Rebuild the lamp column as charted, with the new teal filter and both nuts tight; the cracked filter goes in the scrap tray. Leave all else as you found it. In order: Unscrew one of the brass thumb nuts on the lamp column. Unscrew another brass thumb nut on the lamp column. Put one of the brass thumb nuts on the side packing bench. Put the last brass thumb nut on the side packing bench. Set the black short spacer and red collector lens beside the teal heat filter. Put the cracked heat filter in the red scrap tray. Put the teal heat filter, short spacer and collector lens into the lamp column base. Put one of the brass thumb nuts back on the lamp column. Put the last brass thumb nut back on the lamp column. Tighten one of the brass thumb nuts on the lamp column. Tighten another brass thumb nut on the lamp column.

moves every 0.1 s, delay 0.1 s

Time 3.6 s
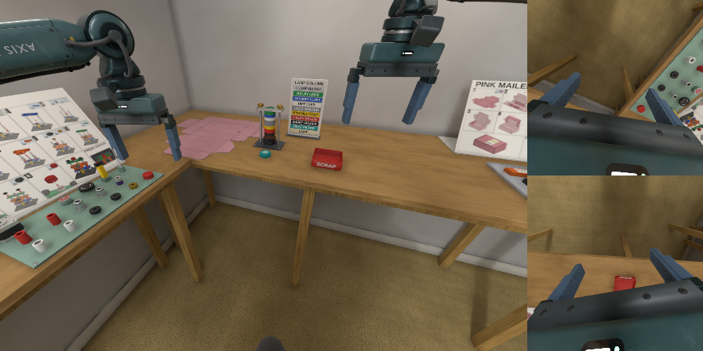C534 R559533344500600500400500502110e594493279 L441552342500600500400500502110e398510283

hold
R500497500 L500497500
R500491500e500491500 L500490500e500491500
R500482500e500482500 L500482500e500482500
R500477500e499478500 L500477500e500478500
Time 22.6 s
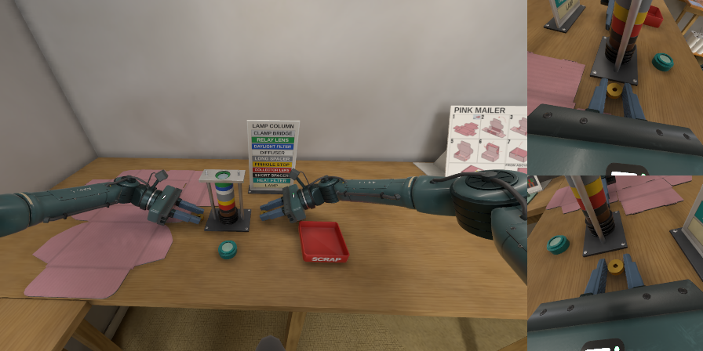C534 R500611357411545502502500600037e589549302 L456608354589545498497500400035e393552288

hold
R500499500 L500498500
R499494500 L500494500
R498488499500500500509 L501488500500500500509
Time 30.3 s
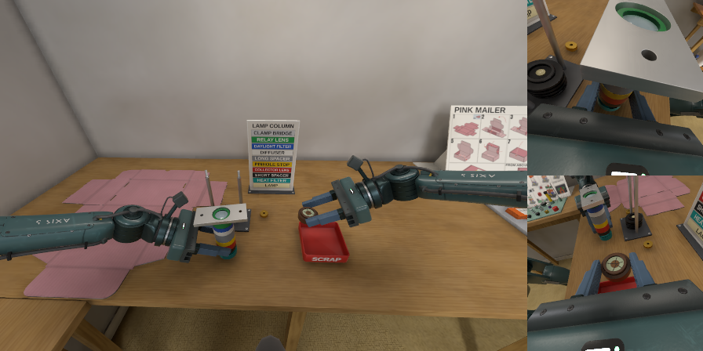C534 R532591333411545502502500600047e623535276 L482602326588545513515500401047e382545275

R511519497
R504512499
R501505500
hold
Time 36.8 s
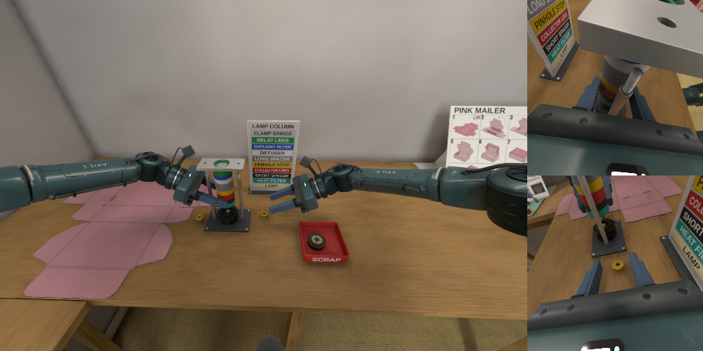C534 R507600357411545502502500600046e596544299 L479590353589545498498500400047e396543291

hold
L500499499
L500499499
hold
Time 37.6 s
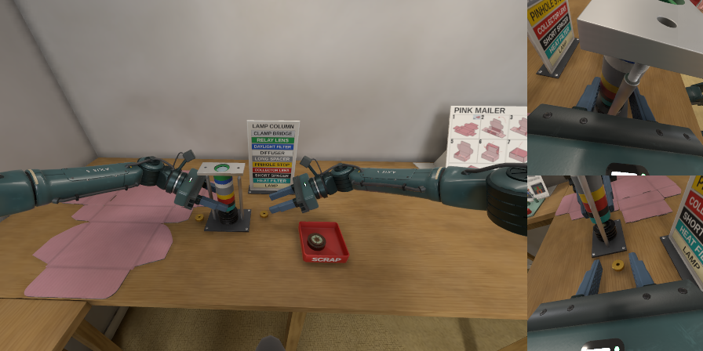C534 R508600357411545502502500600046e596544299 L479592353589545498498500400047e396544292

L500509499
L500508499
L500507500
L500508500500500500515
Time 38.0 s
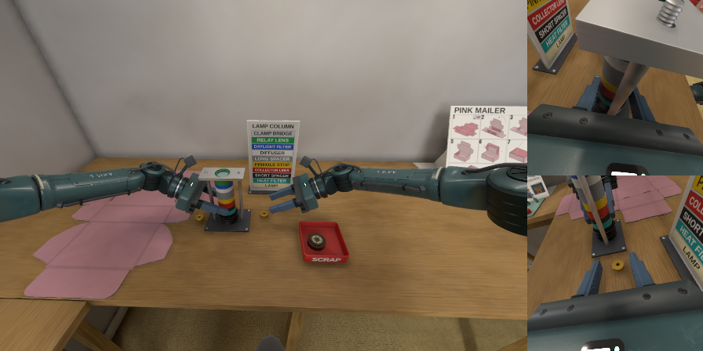C534 R508600357411545502502500600046e596544299 L479597353589545498498500400047e397546292

hold
L500503499
hold
L498501500
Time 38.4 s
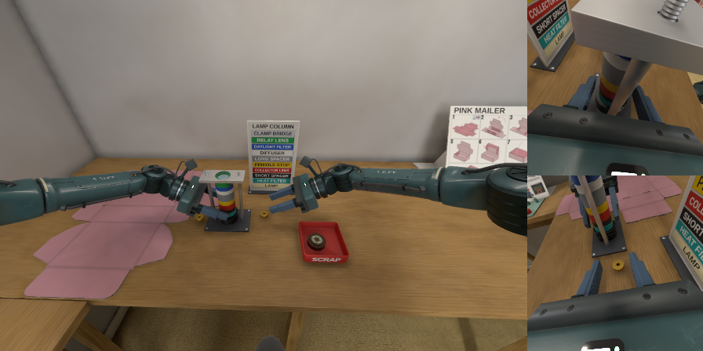C534 R508600357411545502502500600046e596544299 L479598353589545498498500400062e397547292

L492500500
L483500500500500500496
L469500500
L457499501500500500492e488499490
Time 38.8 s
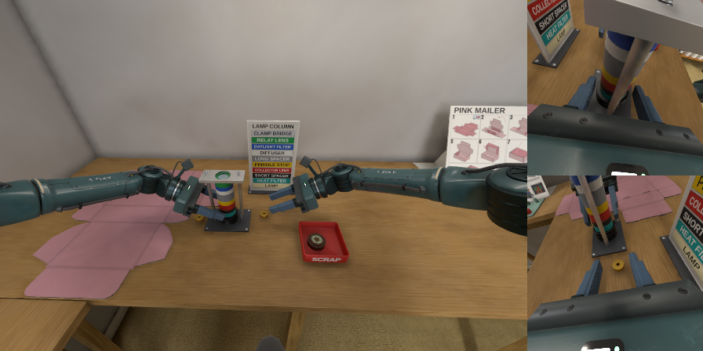C534 R507600357411545502502500600046e596544299 L473598353589545498498500400058e394547290

L453499502e489497489
L454498502500500500496
L464498501
L477499501
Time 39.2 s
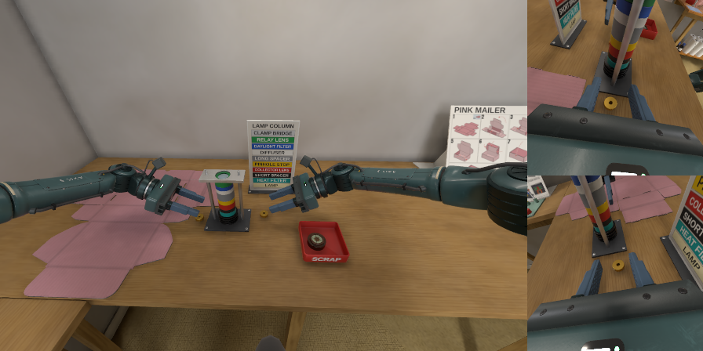C534 R508600357411545502502500600046e596544299 L453597354589545499498500400046e390547285

L490499501
hold
hold
R495506500 L506506499
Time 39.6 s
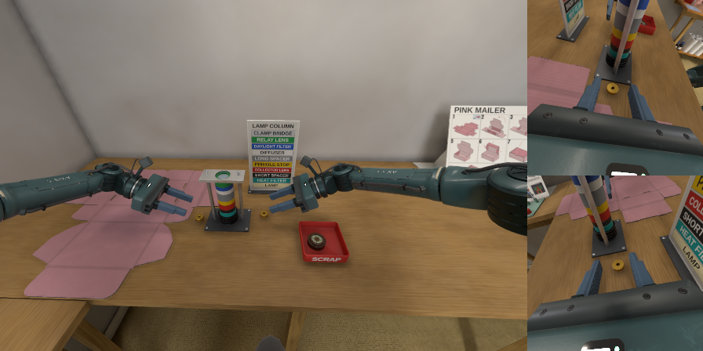C534 R508600357411545502502500600046e596544299 L449597354589545498498500400046e389547285

R490513500500500500497 L512513499499500500497
R487519500 L516520499
R487522500500500500497 L517522499500500500495
R490517500 L512518499
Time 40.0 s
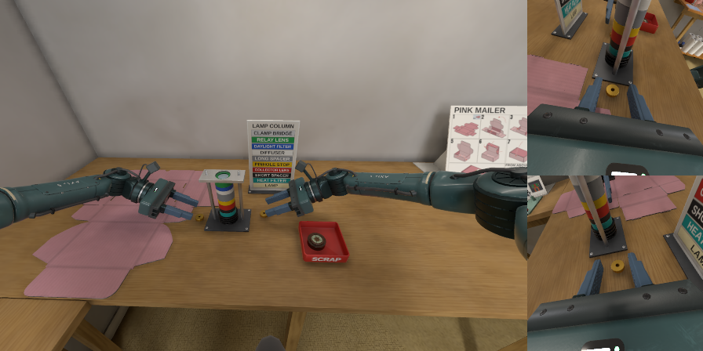C534 R503606357411545502502500600040e592549301 L455604353589545498498499400040e392551287

R496510501 L505511499
R499505500
L500501500
R500500500
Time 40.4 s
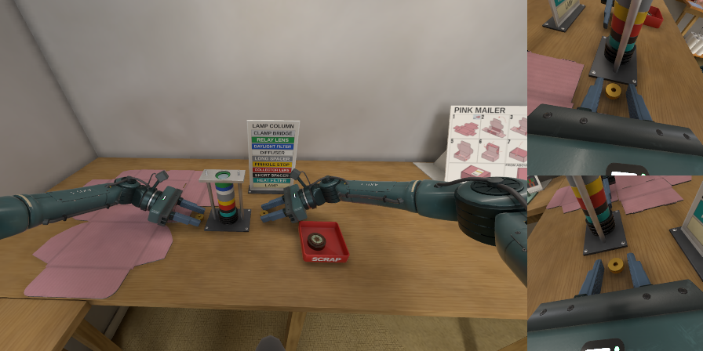C534 R501610357411545502502500600040e590551301 L457608353589545498498500400040e393552288

R500500500500500500474 L500500500500500501474
hold
R500500500
hold
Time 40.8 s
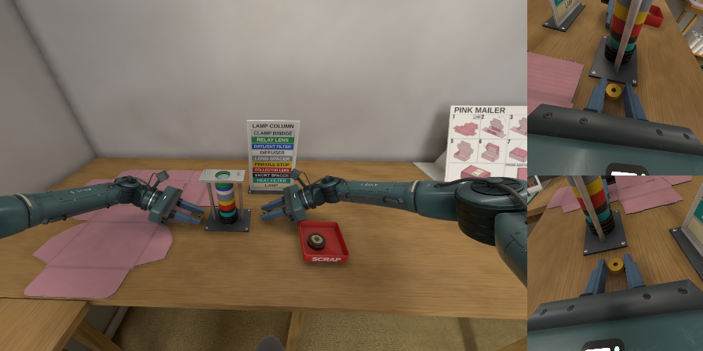C534 R501610357411545502502500600024e590551301 L457608353589546498498500400025e393552288

hold
hold
R500499500 L500499500
R500492500 L500492500
R500483500 L500481500e497489500
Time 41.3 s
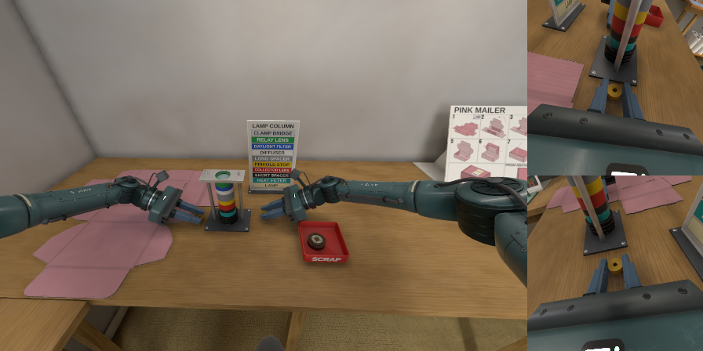C534 R501610357411545502502500600023e591551301 L457607353589546498498500400023e392551287

R500469500 L500467501e495483498
R500458500 L500457501e493478495
R500453499 L500452500
R500452499e504466496 L500450500500500499500
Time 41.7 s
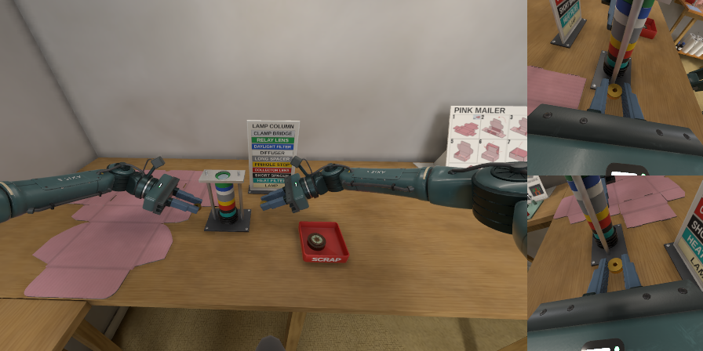C534 R501595357411545502502500600023e594540300 L457592353589546498498500400023e389542285

R500450500 L500448501
R499452499 L501451501
R496456499 L505456501
R492462498 L511464500e503483501
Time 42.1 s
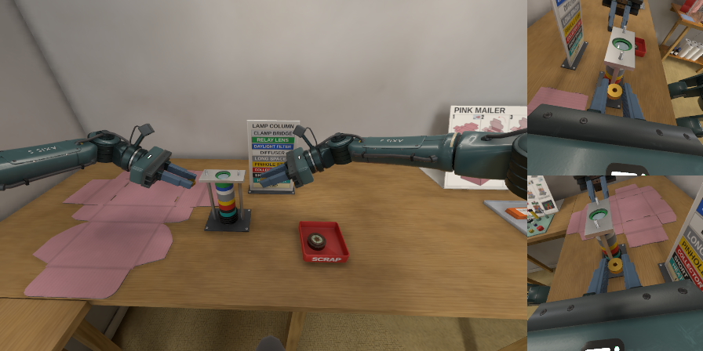C534 R501574357411545502502500600023e595526298 L457570353589545498498500400023e388535283

R484475496 L519478500
R476487494 L524490500
R471495494 L522497500
R472499494 L515499499
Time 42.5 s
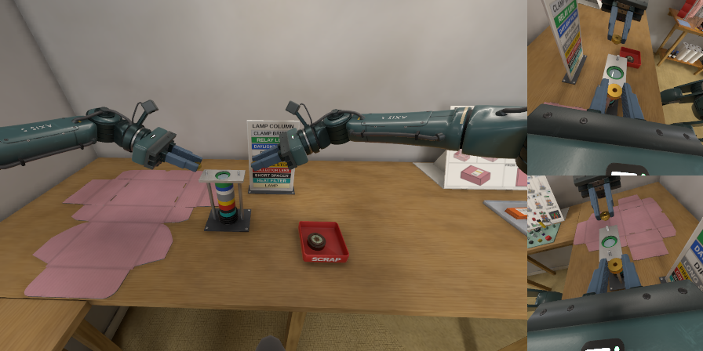C534 R493564355411545502502500600023e590522299 L466561353589545498498500400023e390531285

R478500494e487496504 L507499499
R487500496e491495502 L502500500
R494499498e495497501
R498500500e499500500
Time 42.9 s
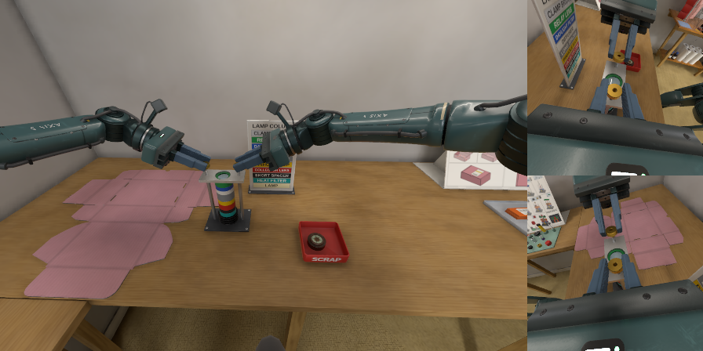C534 R484564353411545502502500600023e586520300 L469561353589545498498500400023e391531285

hold
R500500500
hold
R502501500 L500501500
R503502501 L500502500
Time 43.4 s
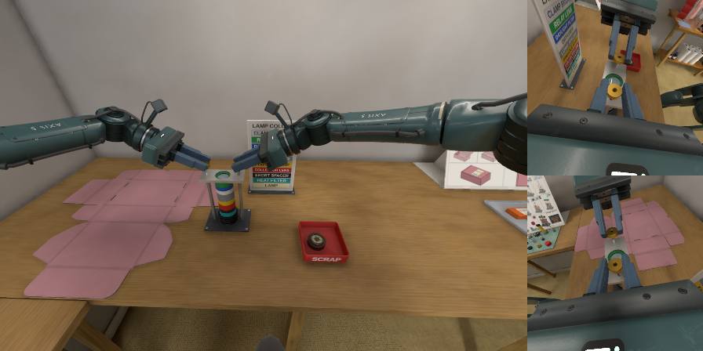C534 R484564353411545502502500600023e586520300 L469561353589545498498500400023e391531285

R502505500 L500505500
R501507500 L500508499
R500507500 L500508499
R500506501500500500513 L500506500500500500513
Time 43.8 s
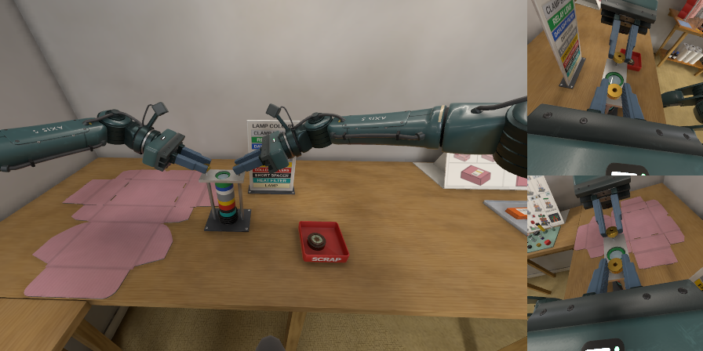C534 R485566353411545502502500600023e586522300 L469564353589545498498500400023e391532285

R500504500
hold
hold
R500500500500500502500 L500501500500500499500
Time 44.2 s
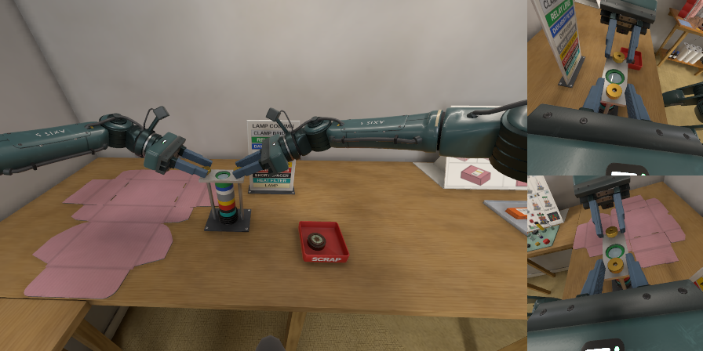C534 R485568353411545502502500600036e586523300 L469565353589545498498500400036e391532286

R499500500500496513500 L500501501500497492500
R497500500499492525500 L501501501500495484500
R492501500498491530500 L502501501501493477500
R485501499499492529500 L501501500501492474500e490529489
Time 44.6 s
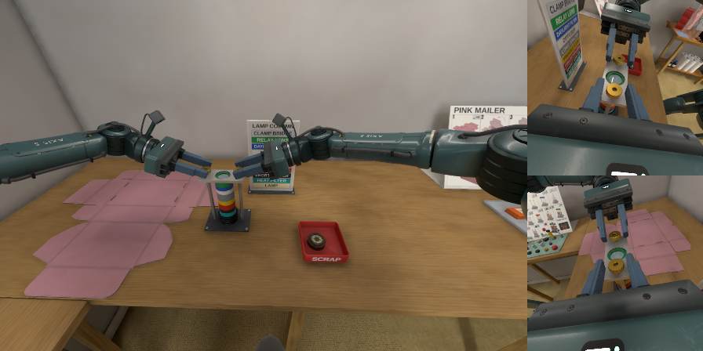C534 R483568353403522494494501600036e588543303 L469565353596530502503500400036e387541283

R473500497499495518500e476534505 L496501500501493478500
R465500496 L493500500501495485500
R476499497 L495500499501498492500
R492501499 L499501499
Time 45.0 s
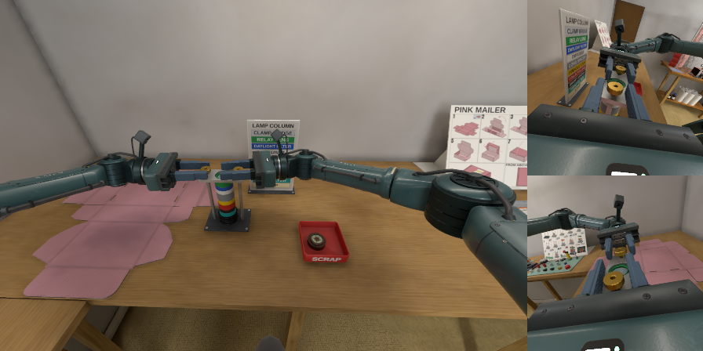C534 R472568351401500488488500599036e578552305 L467565353599501512512500401036e385548279

L501500500500500500500
hold
R500499499500500500493 L500500499500500500493
R501499496 L501499497
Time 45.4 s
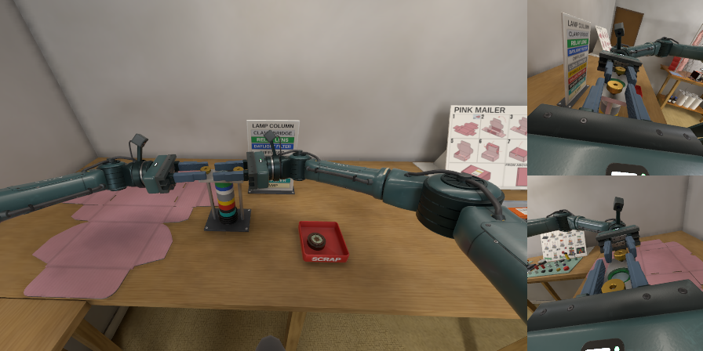C534 R471568351401500488488500599035e578552305 L467565353599500512512500401036e385548279

R505499493 L504498495
R521499496 L521498497
R536499498 L538498499
R536499498 L539498499
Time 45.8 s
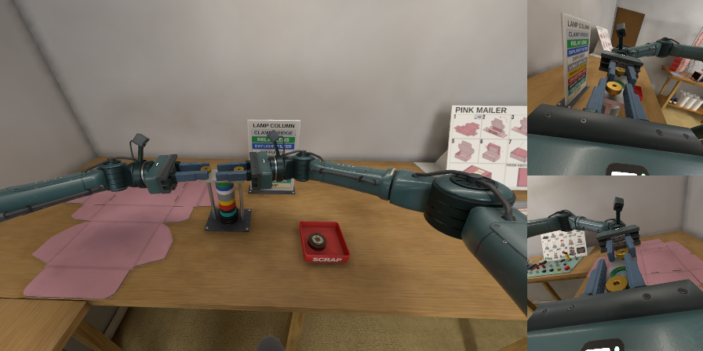C535 R477568350401500489489500599030e586552302 L473565353599500513513500401030e387548281

R526499498 L529498499
R513499503e503496499 L515498504
R501499508 L503499508
R481499507 L481500506
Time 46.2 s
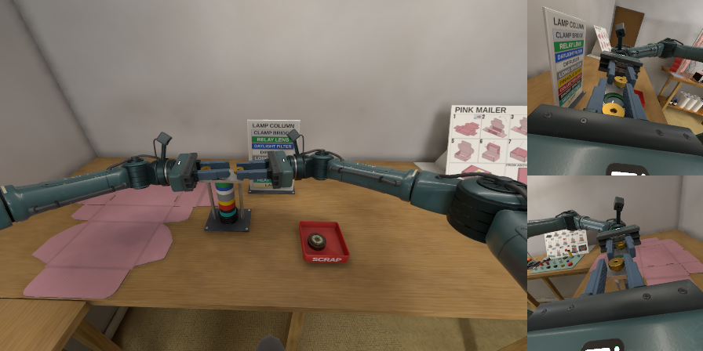C534 R485568353401500488488500599029e587551303 L482565355599500511511500401029e391549286

R463501501 L463501500
R463501501 L460501501
R473501501 L471501500e491495489
R487501497 L485501495
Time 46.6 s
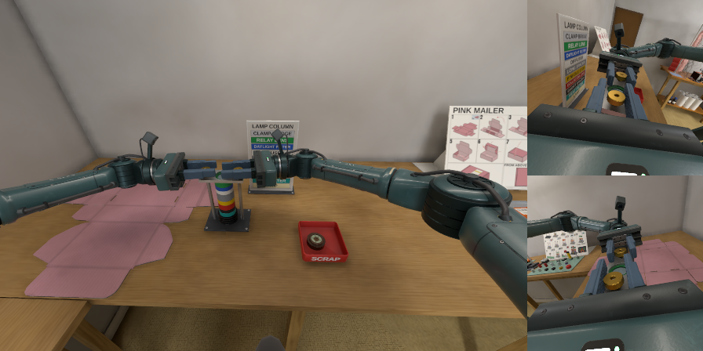C534 R473568352401500487487500599030e578552306 L470565355599500511511500401030e386549281

R500501491 L498501491
R520501493 L520501493
R537499499 L538500499
R537499499e525497492 L540499499
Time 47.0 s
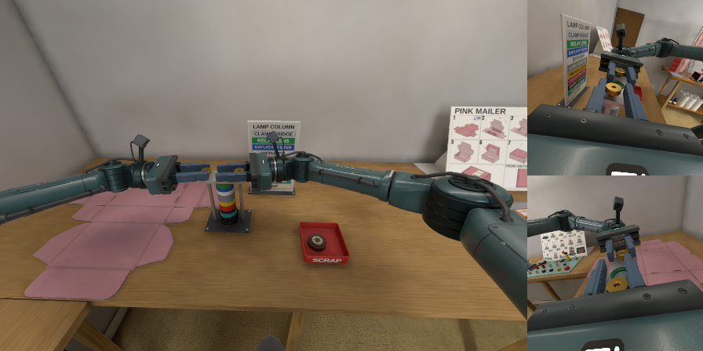C535 R477568350401500488488500599030e586553302 L473566353599500513513500401030e387549281

R527499498e517496495 L529499498
R512499504e504498499 L515498503e510499510
R500499508e491500503 L503498508e509497510
R481499507e480501507 L482499507e499497498
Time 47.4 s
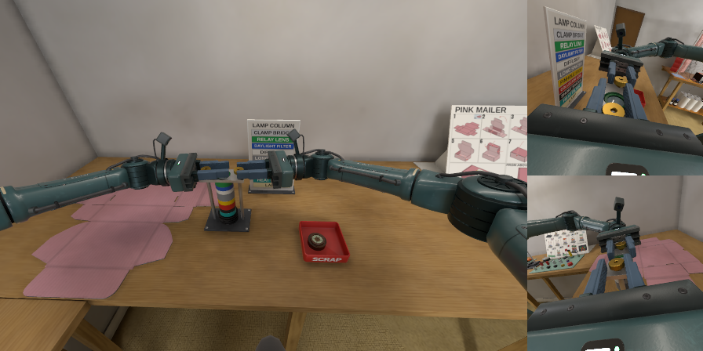C534 R485567353401500488488500599029e587551303 L482565355599500511511500401029e391549286

R463501501e474502508 L463501501e489498487
R463501501e477501506 L460501500e488498485
R474501501 L470501500
R488501496 L485501495
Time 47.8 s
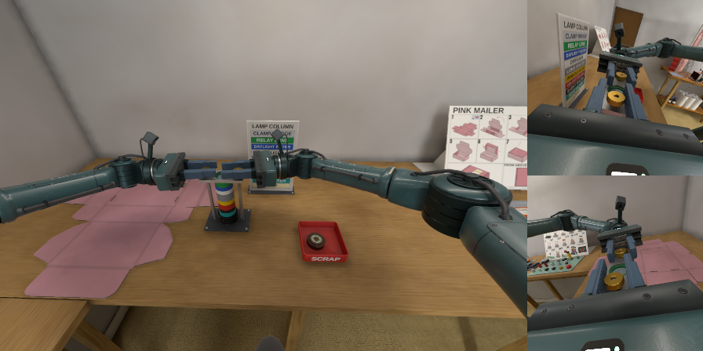C534 R473568352401500487487500599030e578552305 L470565355599500511511500401030e386549281

R499500492 L498500491
R519500493 L520500493
R537499498 L538499498
R537499498 L539499499
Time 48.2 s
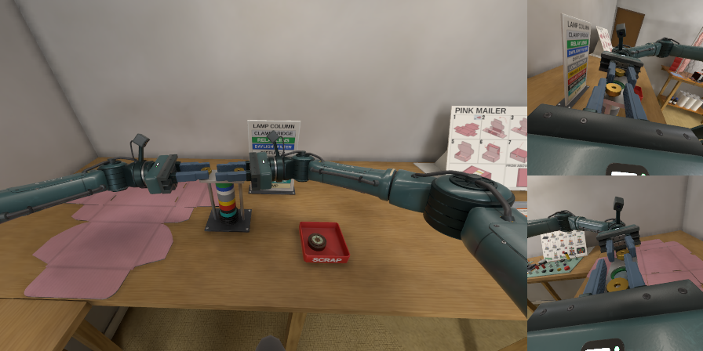C535 R477568350401500489489500599030e586552302 L473565353599500513513500401030e387549281

R527499499 L529499499e511499513
R512499503 L515499503
R500499509 L503499508
R481500507e480498507 L481500506
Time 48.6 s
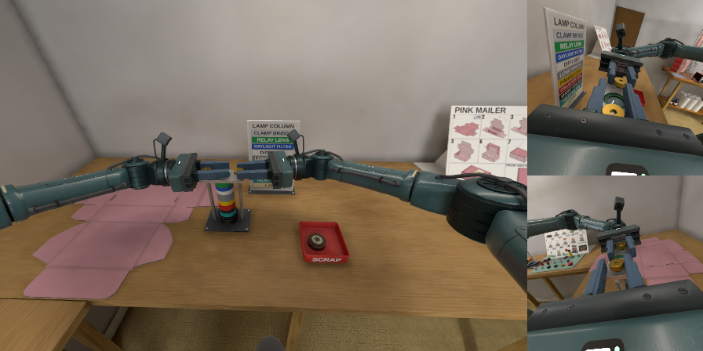C534 R485567353401500488488500599029e587552303 L482565355599500511511500401029e390549286

R463501501e473499508 L463501501
R463501501e476501506 L461500500
R473501501 L471500500
R488501496 L485501495
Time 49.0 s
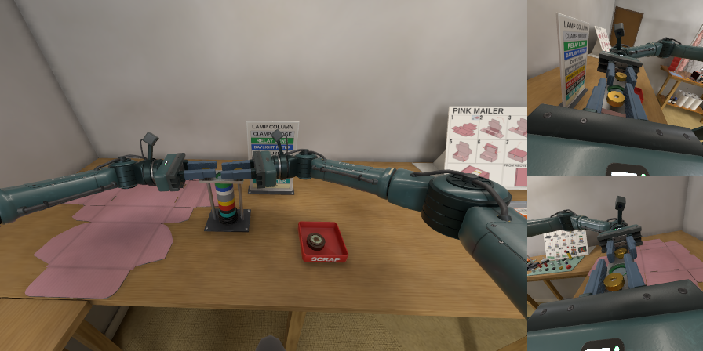C534 R473568352401500487487500599030e578552306 L470565355599500511511500401030e386549282

R500500492 L498501491
R520500493 L520500493
R537499499 L537499499
R537500498 L540499499
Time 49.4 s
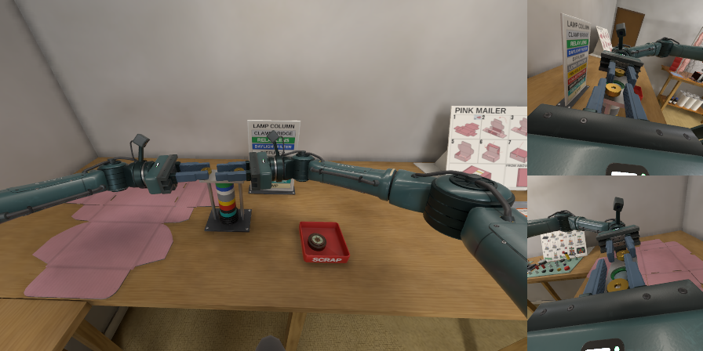C535 R477568350401500489489500599030e586552303 L473565353599500513513500401030e387549281

R527499498 L530499498
R512499503e503497499 L516499503e510498511
R500499508e490497504 L502499508
R481500507e479500507 L481499507
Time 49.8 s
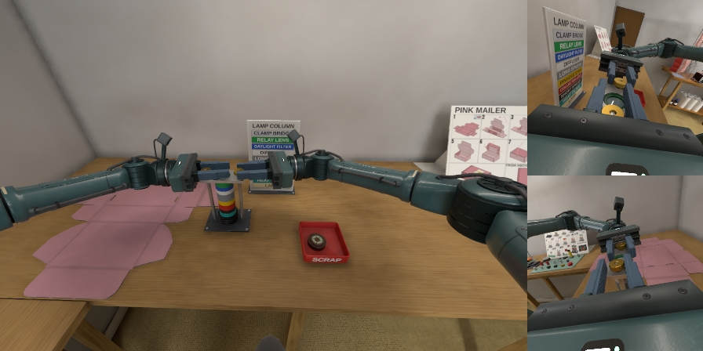C534 R485568353401500488488500599029e587551303 L482565355599500511511500401029e390549286

R463501501e473502508 L463501501
R463500501 L460500501
R473500501 L471501500
R488500496 L485500495
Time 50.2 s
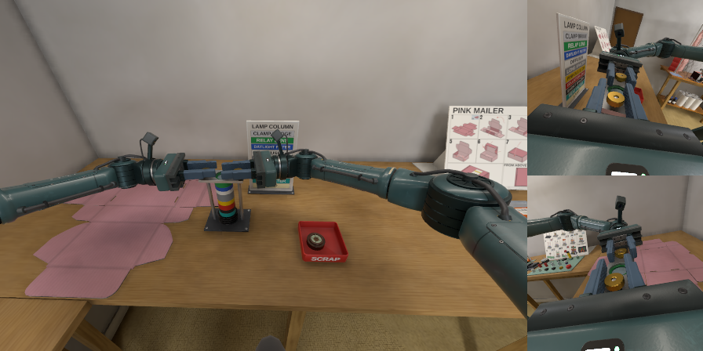C534 R473568352401500487487500599030e578552306 L470565355599500511511500401030e386549282

R500501492 L497501491
R519501493 L520501493
R537500499 L538500499
R537499499 L540499499
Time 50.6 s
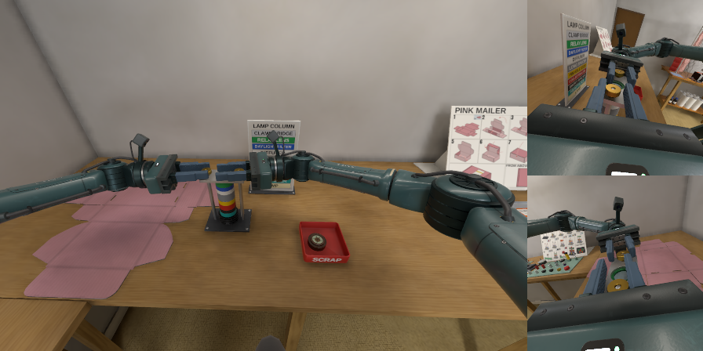C535 R477568350401500489489500599030e586552303 L473565353599500513513500401030e387549281

R526499499e517496494 L528499498e511499513
R513499504e503496499 L515499503
R503499509 L504499508
R482500507 L482499507
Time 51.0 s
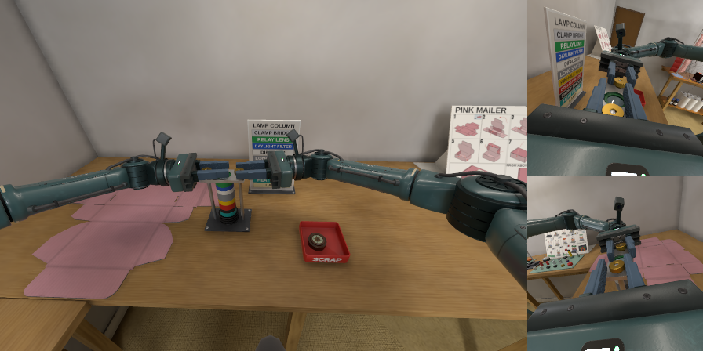C534 R485567353401500488488500599029e587551303 L482565355599500511511500401029e391549286

R463501501 L463501501
R461500501 L460501500
R469500502 L468501502
R484501504 L481501503
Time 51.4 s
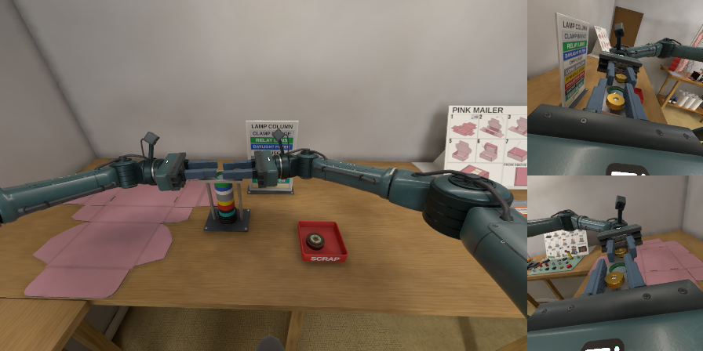C534 R473568352401500487487500599030e578552306 L470565355599500511511500401030e386549282

L491501504
hold
hold
R500501495500495500500 L498502499500485500500
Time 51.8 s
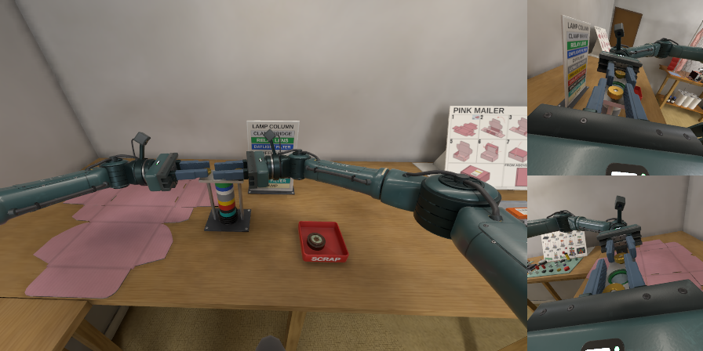C534 R471568352401500488488500599030e577553306 L468565355599500511511500401030e386549281

R505501486500489500500 L501501494500471500500
R519500489501486500500e497495501 L510500498500468500500
R533499498501486500500e495496502 L517500507500471501500e495515487
R526500503500491500500e494499501 L512501508500483501500e501511498
